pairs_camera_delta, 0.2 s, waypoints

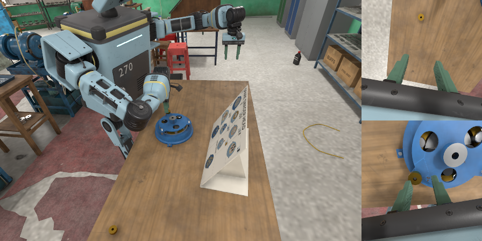R -77 -68 1120, 7 78 62, -1 62 -78, 38. L 278 -348 1105, 6 78 62, -99 -3 14, 50. Base. Camera 745, -6 -78 -62

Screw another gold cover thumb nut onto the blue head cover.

R: position x=-15 y=+28 z=-50 rotation rx=-0.6 ry=-5.9 rz=-4.7 grip=+8 | L: position x=+0 y=+0 z=-1 | base forward=+0 left=+0 turn_left=+0.0
